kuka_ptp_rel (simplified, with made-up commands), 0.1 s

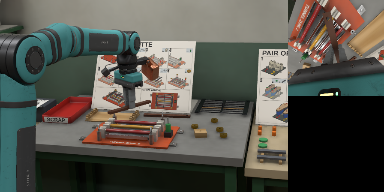R joints -7 5 96 0 79 25, 702 75 95, 1 -1 -100, 31 95 -1, 17. Camera -598 -880 598, 79 54 -28, 55 -83 -4

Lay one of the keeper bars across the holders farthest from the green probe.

PTP_REL {A1 -1.15, A2 -1.40, A3 1.39, A4 -0.05, A5 -0.01, A6 -5.85}
GRIP(0.0)
